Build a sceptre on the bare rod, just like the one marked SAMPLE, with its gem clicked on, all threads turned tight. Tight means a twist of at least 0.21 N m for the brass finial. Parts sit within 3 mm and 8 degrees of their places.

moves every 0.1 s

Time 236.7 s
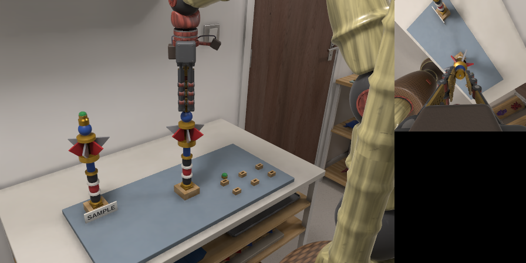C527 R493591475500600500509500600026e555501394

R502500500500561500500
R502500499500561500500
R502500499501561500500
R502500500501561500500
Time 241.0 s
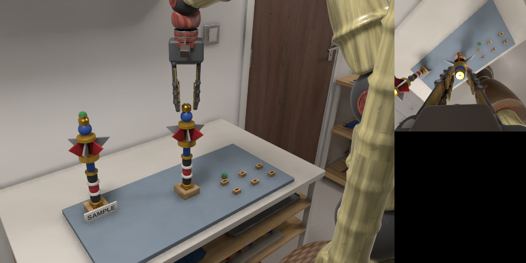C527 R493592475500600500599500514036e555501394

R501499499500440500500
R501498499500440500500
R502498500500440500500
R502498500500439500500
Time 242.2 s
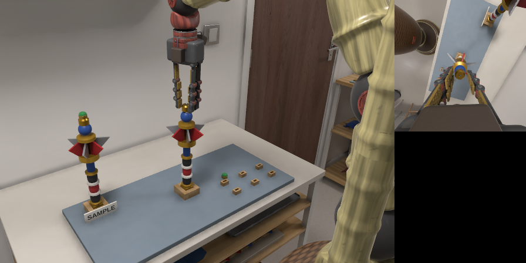C527 R492592475501600500410500543036e555501394

R502498499500459501500
R502498500500481501500
hold
hold
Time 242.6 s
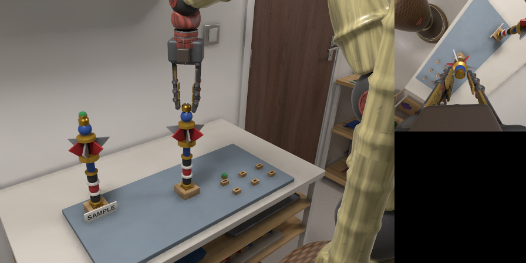C527 R493592475500600500401500517036e555501394

R501498499500501500464
hold
hold
R502499500
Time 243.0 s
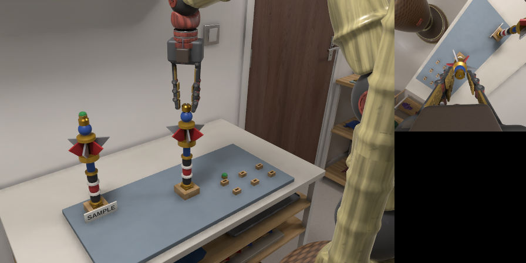C527 R492592475500600500402500517033e555501394

hold
hold
hold
hold
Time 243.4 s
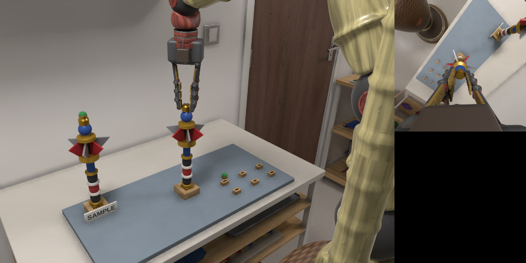C527 R492592475500600500402500518026e555501394

R502498500500501500500
R502498500500519500500
R502499500500542500500
R501499499500557500500
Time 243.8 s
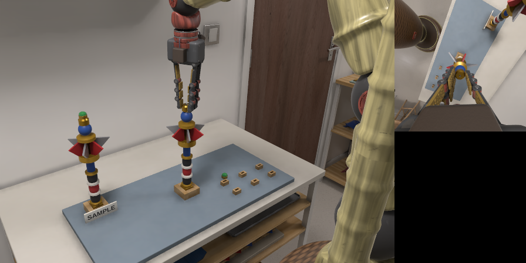C527 R493592475500600500415500553026e555501394

R501499499500560500500
R502499500500560500500
R502499500500560500500
R502499500500560500500
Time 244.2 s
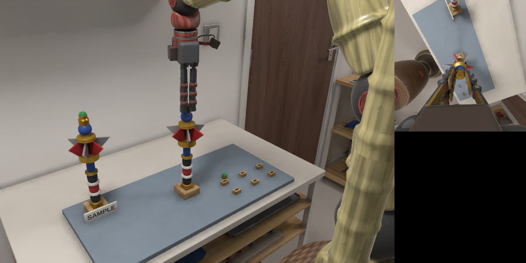C527 R492592475500600500484500599026e555501394

R502499500500560500500
R502499500500561500500
R502499500500561500500
R502499499500560500500
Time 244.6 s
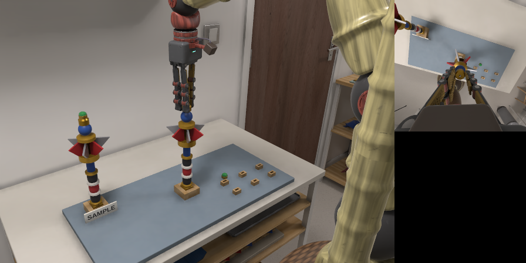C527 R493592475501600500564500577026e555501394

R502499499500560500500
R502499499500560500500
R502499500500561500500
R502499500500561500500
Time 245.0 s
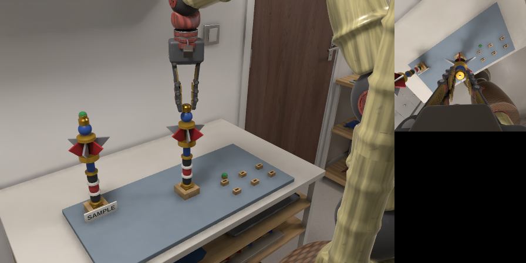C527 R493592475500600499600500502026e555501394

R502499499500560500500
R502499499500560500500
R502499499501560500500
R501499499500561500500
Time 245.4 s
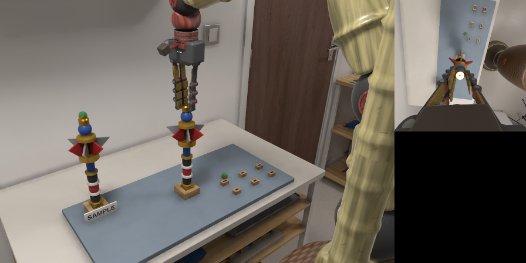C527 R493592475500600500567500426026e555501394

R501499499500561500500
R501499500500560500500
R501499499500560500500
R501499499500560500500
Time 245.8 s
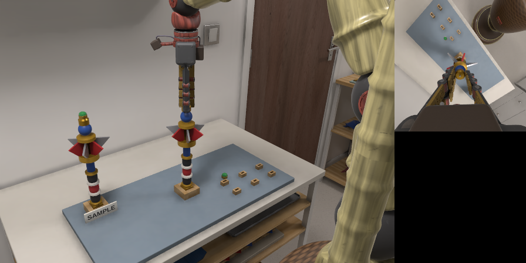C527 R493592475500600500488500401026e555501394

R502499499501559500500
R502499500500541500500
R502498500500519500500
hold
